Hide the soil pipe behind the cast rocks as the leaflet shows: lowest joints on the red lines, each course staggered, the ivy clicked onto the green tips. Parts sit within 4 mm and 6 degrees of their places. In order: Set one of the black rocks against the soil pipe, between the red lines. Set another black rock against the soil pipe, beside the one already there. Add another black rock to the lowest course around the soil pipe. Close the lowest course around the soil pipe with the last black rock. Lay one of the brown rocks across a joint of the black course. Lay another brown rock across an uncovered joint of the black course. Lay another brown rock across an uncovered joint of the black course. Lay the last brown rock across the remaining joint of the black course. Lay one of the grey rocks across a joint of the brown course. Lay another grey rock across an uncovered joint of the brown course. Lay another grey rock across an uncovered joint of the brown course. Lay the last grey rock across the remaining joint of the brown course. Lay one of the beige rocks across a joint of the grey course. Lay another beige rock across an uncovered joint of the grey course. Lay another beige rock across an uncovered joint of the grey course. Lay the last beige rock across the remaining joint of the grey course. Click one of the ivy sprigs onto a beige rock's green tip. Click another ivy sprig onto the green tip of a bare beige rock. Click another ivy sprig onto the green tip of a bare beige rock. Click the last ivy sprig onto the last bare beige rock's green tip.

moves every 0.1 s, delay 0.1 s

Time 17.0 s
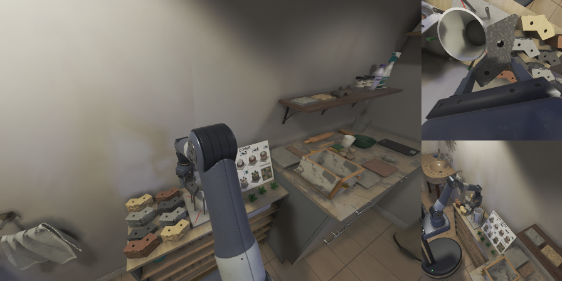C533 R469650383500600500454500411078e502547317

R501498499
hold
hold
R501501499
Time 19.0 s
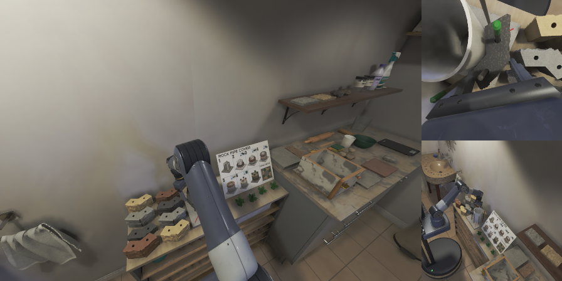C533 R469681382529594485452501412077e486571336

R497527498
R497521499
R497516499
R497511499
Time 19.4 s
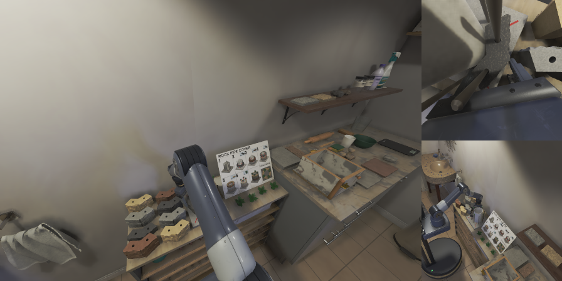C533 R469694382530594484452501412077e483578340

R497506499
R497501499
hold
hold
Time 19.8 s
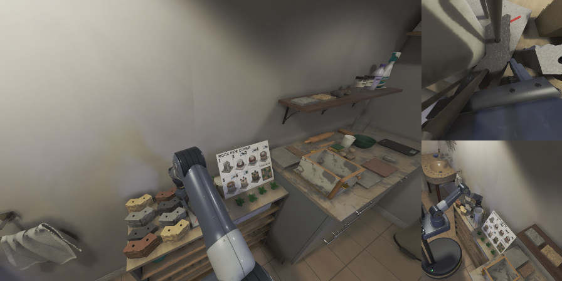C533 R469698382530594484452501412077e483581341

R499500499500500501514
R501499499500500501508
hold
hold
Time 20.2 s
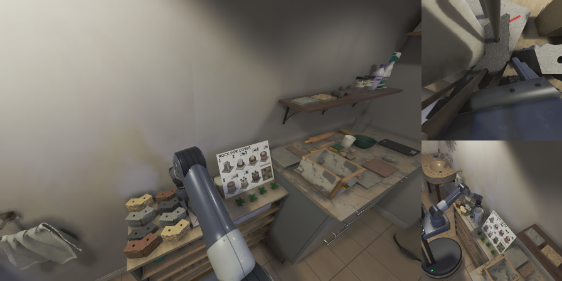C533 R470697382529594484452500412086e483580341

hold
hold
hold
R501490499
R501478499
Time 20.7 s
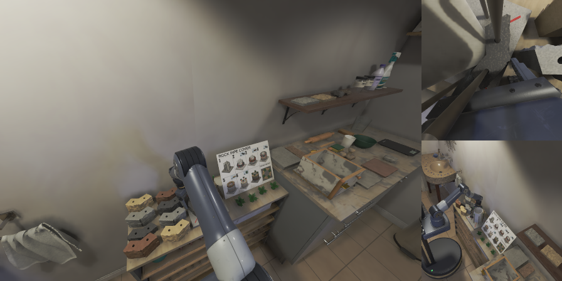C533 R470697382529594484452500412085e483580341

R501461500
R501448499
R501441499
R501439499
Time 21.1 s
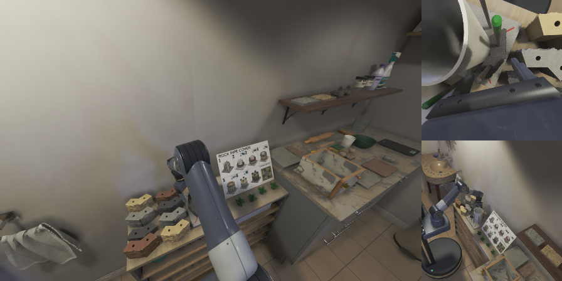C533 R470679382529595485452500412085e486571336

R501440500
R501444499
R501461499
R500475499500498500500
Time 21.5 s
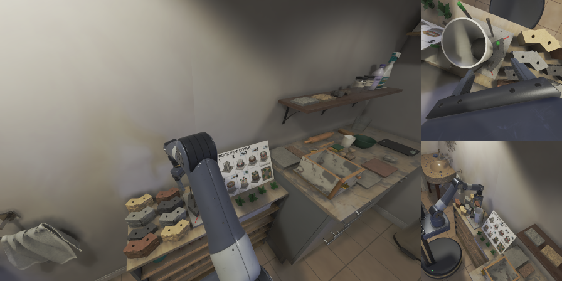C533 R470654383528595485452500412085e491559328

R494490495500492501500
R485497489501483503500
R471500479502469506500
R459500470502457509500
